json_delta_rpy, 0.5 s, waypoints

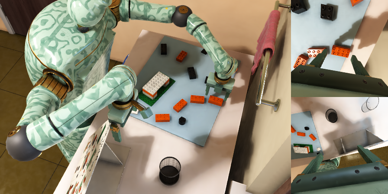R 442 -266 1051, 0 0 -100, 0 -100 0, 110. L 671 175 744, -1 0 -100, 100 0 -1, 76. Base. Camera 701 -678 1868, -24 53 -82, 92 38 -2

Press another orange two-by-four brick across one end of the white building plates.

{"right": {"position": {"x": -0.4, "y": 0.3, "z": 0.1}}, "left": {"position": {"x": 4.1, "y": -0.1, "z": -8.5}, "rotation": {"roll": 0.2, "pitch": -0.5, "yaw": 0.1}}, "base": {"forward": 0.1, "left": 0.0, "turn_left": 0.0}}
